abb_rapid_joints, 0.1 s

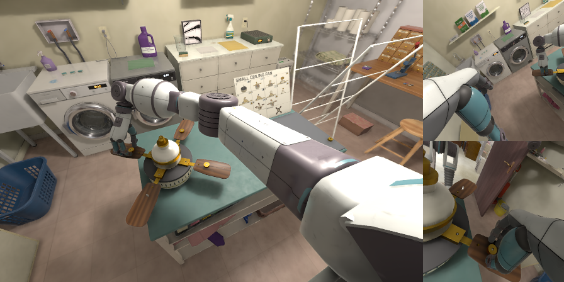R joints 89 5 -80 45 109 -90 -99, 761 101 122, 0 1 -100, -73 69 0, 29, tips 21 33 153, 34 83 154, 9 83 154. L joints 13 84 45 125 89 -98 31, 454 477 558, 0 0 -100, -100 0 0, 119, tips 21 14 152, 30 -130 154, 6 -130 154. Torso joints 531. Base. Head -25 46. Camera 148 -34 688, 63 -29 -72, -42 -91 0
T_ROB_R: MoveAbsJ [89.1,4.9,-79.8,44.8,109.5,-89.6,-99.3], vmax, fine, tool0;
T_ROB_R: g_MoveTo 29.4;
T_ROB_R: Set_thumb [21.3,33.3,152.9];
T_ROB_R: Set_index [34.2,83.3,154.2];
T_ROB_R: Set_middle [9.1,82.9,154.2];
T_ROB_L: MoveAbsJ [13.0,83.7,45.5,124.9,89.4,-97.7,30.5], vmax, fine, tool0;
T_ROB_L: g_MoveTo 119.0;
T_ROB_L: Set_thumb [21.4,13.5,151.9];
T_ROB_L: Set_index [29.9,-129.6,153.6];
T_ROB_L: Set_middle [5.8,-130.1,154.5];
Set_torso [530.5];
Set_base [0.0,0.0,0.0];
Set_head [-25.1,46.1];

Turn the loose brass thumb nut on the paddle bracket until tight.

T_ROB_R: MoveAbsJ [89.2,4.8,-79.9,44.7,109.4,-89.6,-98.9], vmax, fine, tool0;
T_ROB_R: g_MoveTo 27.9;
T_ROB_R: Set_thumb [21.4,35.4,152.9];
T_ROB_R: Set_index [33.7,81.3,154.2];
T_ROB_R: Set_middle [9.1,80.4,154.2];
Set_head [-25.0,46.1];
